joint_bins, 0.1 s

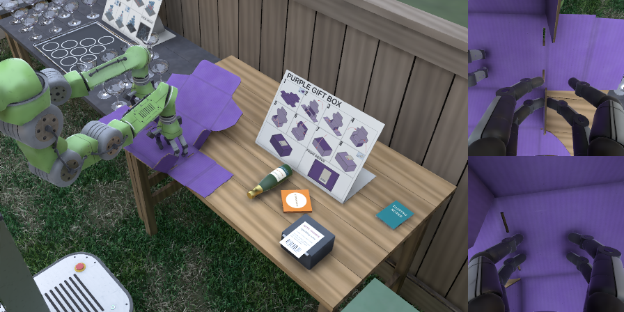R joints -16 9 54 27 35 -109 -39, 557 -57 796, 1 1 -100, 0 100 1, 69, tips 19 -43 145, 18 43 145, -18 43 145, -18 -43 145. L joints -8 11 58 28 41 -119 -37, 582 126 850, 0 0 -100, -8 100 0, 38, tips 19 43 146, 18 -12 146, -18 -7 141, -18 7 141. Torso joints 708. Base. Camera -180 -1188 2033, 49 53 -69, 73 -68 0

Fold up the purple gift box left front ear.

128 128 128 128 128 128 128 180 128 128 128 128 128 128 128 128 128 128 128 128 127 117 133 134 127 129 129 77 128 128 128 128 128 128 128 128 128 128 128 128 128 128 128 128
